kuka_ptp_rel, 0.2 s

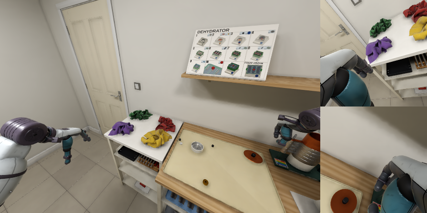R joints 53 59 -29 95 46 -81 38, 735 -518 226, -3 2 -100, 94 -35 -3, 17, tips 24 32 133, 26 85 136, 9 54 92. L joints -9 46 43 131 53 -91 15, 418 551 212, 0 1 -100, -98 -18 0, 119, tips 21 14 152, 30 -130 154, 6 -130 154. Torso joints 556. Base. Camera 134 22 684, 86 22 -47, 25 -97 0

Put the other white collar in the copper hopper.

R: PTP_REL {A1 1.15, A2 -2.86, A3 -2.82, A4 2.35, A5 -3.25, A6 -2.56, A7 5.02}
R: GRIP(17.3)
